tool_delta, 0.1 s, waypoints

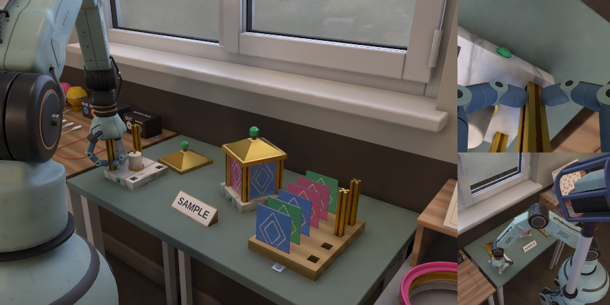R -323 512 1075, 0 100 1, -77 -1 64, 16, tips 0 -16 131, 15 8 131, -14 7 132. Base. Camera 547, 0 41 91, 100 1 0

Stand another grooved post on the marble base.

R500500510501501500512t500493501i504504501m495503501 B500500500
